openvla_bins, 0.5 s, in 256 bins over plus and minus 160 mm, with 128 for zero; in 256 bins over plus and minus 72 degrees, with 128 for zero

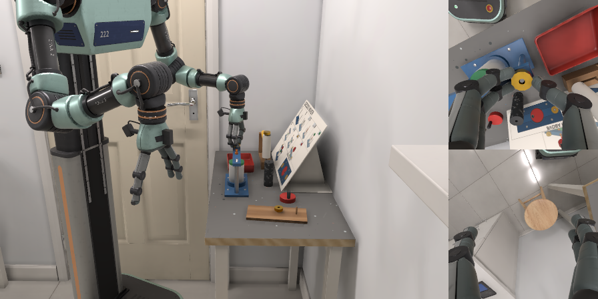R -151 78 901, 0 94 34, 45 -30 84, 126, tips 0 -75 146, 12 74 147, -12 74 147. L 51 -27 1607, 0 94 34, 46 -30 83, 21, tips 0 20 144, 12 -20 146, -12 -18 146. Base. Camera 672, 0 -94 -34

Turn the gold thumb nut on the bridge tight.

128 128 128 128 128 128 255 128 128 128 128 128 128 128 128 128 128 128 128 128 127 128 10 128 109 118 128 143 121 128 143 121 128 128 128
